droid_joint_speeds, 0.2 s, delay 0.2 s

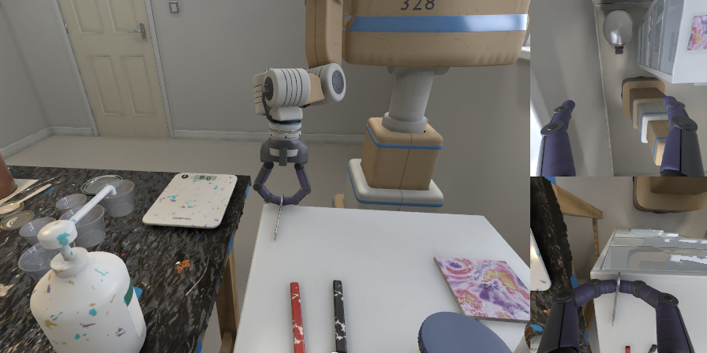R joints 24 -6 36 88 -63 -106 -62, 411 -348 161, 12 0 -99, 1 100 0, 0, tips 0 -9 129, 0 4 130. L joints 122 24 -124 81 -75 31 -128, 455 280 416, 0 0 -100, 0 -100 0, 126, tips 0 75 146, 0 -74 147. Torso joints 543. Camera 914 -324 514, -87 -10 -49, -11 99 -1

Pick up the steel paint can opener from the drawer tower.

[-0.03, 0.05, -0.04, -0.05, 0.00, 0.08, 0.03, 0.87, 0.000, 0.000, 0.000, 0.000, 0.000, 0.000, 0.00, 0.00, 0.00, 0.00, 0.00, 0.00, 0.00, 0.00, 0.000, 0.000, 0.000, 0.000, 0.000, 0.000, 0.000]
